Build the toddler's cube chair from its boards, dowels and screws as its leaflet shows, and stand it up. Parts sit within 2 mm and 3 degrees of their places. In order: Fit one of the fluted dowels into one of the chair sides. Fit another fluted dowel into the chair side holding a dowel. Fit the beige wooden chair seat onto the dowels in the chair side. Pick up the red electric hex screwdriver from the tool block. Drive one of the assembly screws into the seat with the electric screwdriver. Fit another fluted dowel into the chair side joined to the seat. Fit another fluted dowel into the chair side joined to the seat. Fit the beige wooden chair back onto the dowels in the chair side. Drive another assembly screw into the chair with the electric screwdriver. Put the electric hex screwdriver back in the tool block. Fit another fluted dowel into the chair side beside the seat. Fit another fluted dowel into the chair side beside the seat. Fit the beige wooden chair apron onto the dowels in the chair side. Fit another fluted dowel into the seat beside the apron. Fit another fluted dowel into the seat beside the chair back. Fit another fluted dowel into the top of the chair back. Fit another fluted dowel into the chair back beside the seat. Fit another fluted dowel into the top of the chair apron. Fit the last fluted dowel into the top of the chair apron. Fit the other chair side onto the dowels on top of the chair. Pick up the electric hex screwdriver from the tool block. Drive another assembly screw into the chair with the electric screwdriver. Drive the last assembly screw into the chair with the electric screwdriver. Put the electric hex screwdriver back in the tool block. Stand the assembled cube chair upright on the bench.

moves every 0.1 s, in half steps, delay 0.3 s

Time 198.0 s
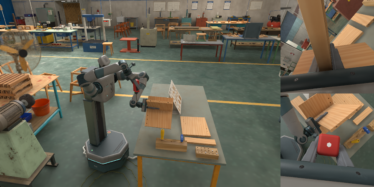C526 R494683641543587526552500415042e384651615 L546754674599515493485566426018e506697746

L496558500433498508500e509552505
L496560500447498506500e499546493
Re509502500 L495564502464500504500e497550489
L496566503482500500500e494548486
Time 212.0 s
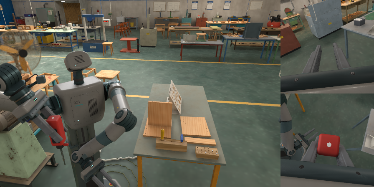C526 R429618391550586501502500400042e321586424 L464722415576528441437509423036e479652470

L518532500533500506500e543538518
L521532499535502507500e542542519
L525536499537504508500e546550524
L530536500537504510500e547552527
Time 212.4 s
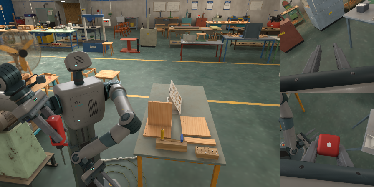C526 R429618391550587501502500400042e321587424 L466727414576540448438520424036e485658472

L536538501539506511500e550554530
L542542502540508514500e551556533
L550542503542510515500e552560538
L555544506541510517500e552562543
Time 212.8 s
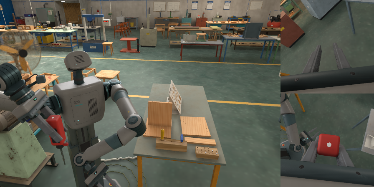C526 R429618391550586501502500400042e321586424 L471733414573554458435534431036e492665475

L562546510541512517500e550564546
L570552514538514518500e550564551
L578554518538518518500e550564555
L587556523537520519500e549566562
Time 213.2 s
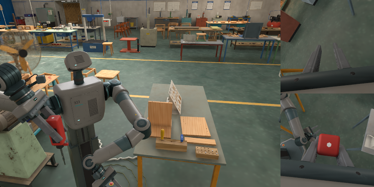C526 R429618391550586501502500400042e321586424 L479741414565569470429543445036e502675482

L594560531536520521500e548570568
L601562536534522522500e548566572
L608566545532522521500e545564575
L615566553529524522500e543560578
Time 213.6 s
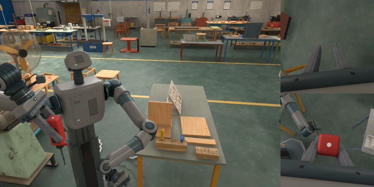C526 R429618391550586501502500400042e321586424 L493751416555582482419546463036e511686491

L620570564527524523500e541560582
L624570573525526522500e539556586
L628572584523526521500e535554588
L629570594521526520500e533550589
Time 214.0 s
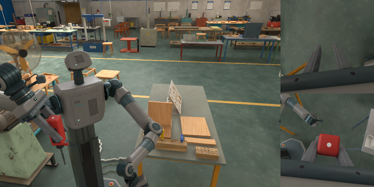C526 R429618391550586501502500400042e321586424 L511762423541591493410540483036e519697504

L633570605518526521500e531546593
L633568614515526519500e530540594
L634566624514526516500e525536594
L630562631512526515500e523530595
